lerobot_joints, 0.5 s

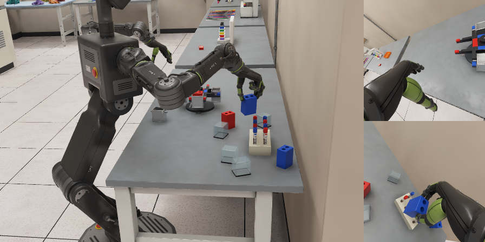R joints 121 103 -107 118 71 -70 31, 391 -481 1065, 5 -1 -100, 97 -22 5, 44, tips 15 14 124, 24 73 125, 6 73 125, -10 41 58, -21 41 53. L joints 98 76 -92 132 64 -73 60, 421 274 1048, 0 0 -100, -100 0 0, 96, tips 15 12 123, 21 -106 124, 4 -106 125, -13 -107 122, -28 -104 102. Torso joints 453. Base. Camera -639 -1641 1606, 48 79 -38, 84 -54 -5
{"right_j1.pos": 120.8, "right_j2.pos": 102.7, "right_j3.pos": -106.6, "right_j4.pos": 118.4, "right_j5.pos": 71.3, "right_j6.pos": -70.2, "right_j7.pos": 30.6, "right_grip.pos": 45, "right_thumb_x.pos": 15.1, "right_thumb_y.pos": 14.0, "right_thumb_z.pos": 124.2, "right_index_x.pos": 23.9, "right_index_y.pos": 72.6, "right_index_z.pos": 125.2, "right_middle_x.pos": 5.9, "right_middle_y.pos": 72.8, "right_middle_z.pos": 125.2, "right_ring_x.pos": -9.6, "right_ring_y.pos": 41.0, "right_ring_z.pos": 57.6, "right_little_x.pos": -21.5, "right_little_y.pos": 40.5, "right_little_z.pos": 52.8, "left_j1.pos": 98.2, "left_j2.pos": 75.6, "left_j3.pos": -91.5, "left_j4.pos": 131.7, "left_j5.pos": 64.3, "left_j6.pos": -73.3, "left_j7.pos": 60.1, "left_grip.pos": 100, "left_thumb_x.pos": 15.1, "left_thumb_y.pos": 12.0, "left_thumb_z.pos": 123.1, "left_index_x.pos": 21.1, "left_index_y.pos": -105.7, "left_index_z.pos": 124.2, "left_middle_x.pos": 4.0, "left_middle_y.pos": -106.2, "left_middle_z.pos": 125.3, "left_ring_x.pos": -12.5, "left_ring_y.pos": -106.9, "left_ring_z.pos": 121.5, "left_little_x.pos": -28.1, "left_little_y.pos": -104.4, "left_little_z.pos": 102.2, "t1.pos": 452.7, "forward.pos": 0.0, "left.pos": 0.0, "turn_left.pos": 0.0}

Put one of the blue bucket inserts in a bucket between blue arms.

{"right_j1.pos": 115.0, "right_j2.pos": 86.7, "right_j3.pos": -107.5, "right_j4.pos": 123.1, "right_j5.pos": 74.1, "right_j6.pos": -58.3, "right_j7.pos": 32.9, "right_grip.pos": 30, "right_thumb_x.pos": 17.1, "right_thumb_y.pos": 33.1, "right_thumb_z.pos": 121.2, "right_index_x.pos": 22.9, "right_index_y.pos": 63.1, "right_index_z.pos": 123.2, "right_middle_x.pos": 6.4, "right_middle_y.pos": 63.3, "right_middle_z.pos": 122.1, "right_ring_x.pos": -10.2, "right_ring_y.pos": 43.6, "right_ring_z.pos": 55.3, "right_little_x.pos": -21.5, "right_little_y.pos": 41.4, "right_little_z.pos": 51.0, "left_j1.pos": 98.2, "left_j2.pos": 75.7, "left_j3.pos": -91.5, "left_j4.pos": 131.7, "left_j5.pos": 64.3, "left_j6.pos": -73.3, "left_j7.pos": 60.1, "left_grip.pos": 100, "left_thumb_x.pos": 15.1, "left_thumb_y.pos": 12.0, "left_thumb_z.pos": 123.1, "left_index_x.pos": 21.1, "left_index_y.pos": -105.6, "left_index_z.pos": 124.2, "left_middle_x.pos": 4.0, "left_middle_y.pos": -106.2, "left_middle_z.pos": 125.3, "left_ring_x.pos": -12.5, "left_ring_y.pos": -106.9, "left_ring_z.pos": 121.5, "left_little_x.pos": -28.1, "left_little_y.pos": -104.4, "left_little_z.pos": 102.2, "t1.pos": 452.7, "forward.pos": 0.0, "left.pos": 0.0, "turn_left.pos": 0.0}
